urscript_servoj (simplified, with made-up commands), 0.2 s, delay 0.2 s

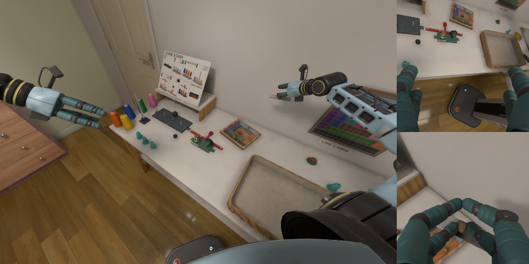R joints -12 86 17 86 75 -40 103, 574 -605 357, 79 -19 -58, -23 -97 0, 0, tips 19 -7 131, 19 6 130, -19 11 131, -19 -13 131. L joints 74 51 -49 85 -63 90 -108, 524 175 434, 2 -74 -68, -82 -40 41, 112, tips 19 66 131, 19 -66 131, -19 -66 131, -19 66 131. Torso joints 778. Base. Camera 133 -24 698, 65 -21 -73, -31 -95 0
right: servoj([-0.2174, 1.4943, 0.2881, 1.5059, 1.3050, -0.6905, 1.7975])
right: rq_move(255)
right: set_thumb([0.019, -0.007, 0.131])
right: set_index([0.019, 0.006, 0.130])
right: set_middle([-0.019, 0.011, 0.131])
right: set_ring([-0.019, -0.013, 0.131])
left: servoj([1.2961, 0.8913, -0.8559, 1.4762, -1.1069, 1.5653, -1.8925])
left: rq_move(0)
left: set_thumb([0.019, 0.066, 0.131])
left: set_index([0.019, -0.066, 0.131])
left: set_middle([-0.019, -0.066, 0.131])
left: set_ring([-0.019, 0.066, 0.131])
set_torso([0.778])
set_base([0.000, 0.000, 0.0000])

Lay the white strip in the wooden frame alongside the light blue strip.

right: servoj([-0.2161, 1.4814, 0.2996, 1.5062, 1.3003, -0.6995, 1.7877])
right: set_thumb([0.019, -0.005, 0.130])
right: set_index([0.019, 0.003, 0.129])
right: set_middle([-0.019, 0.006, 0.129])
right: set_ring([-0.019, -0.007, 0.129])
left: servoj([1.2959, 0.8941, -0.8550, 1.4850, -1.1067, 1.5629, -1.8870])
set_base([0.048, 0.035, 0.0068])
